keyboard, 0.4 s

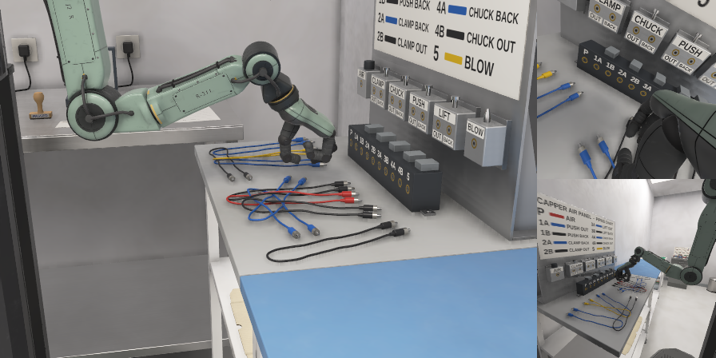R 77 421 1356, -11 98 15, 98 7 20, 10, tips 22 36 129, 24 77 131, 8 53 90, -13 49 80. Base. Camera 477, 0 32 95, 100 1 0

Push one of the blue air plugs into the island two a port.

> d1 f2 w1
